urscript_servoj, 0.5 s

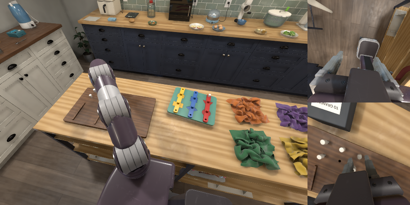R joints 52 53 16 52 -2 47 6, 417 -652 98, 11 -18 -98, -84 -55 0, 36. L joints 10 -2 18 128 0 36 -10, 317 231 186, 0 0 -100, 0 -100 0, 94. Torso joints 722. Base. Head -78 51. Camera -43 -76 752, 13 -61 -78, -98 -21 0
servoj([0.9048, 0.9228, 0.2746, 0.9121, -0.0308, 0.8238, 0.1042]) # right
rq_move(156) # right
servoj([0.1676, -0.0308, 0.3075, 2.2318, 0.0015, 0.6343, -0.1689]) # left
rq_move(0) # left
set_torso([0.722])
set_base([0.000, 0.000, 0.0000])
set_head([-1.3626, 0.8957])

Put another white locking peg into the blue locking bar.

servoj([0.9050, 0.9340, 0.2808, 0.9106, -0.0311, 0.8052, 0.1050]) # right
servoj([0.1685, -0.0312, 0.3076, 2.2321, 0.0017, 0.6341, -0.1699]) # left
set_base([0.000, 0.000, 0.0001])
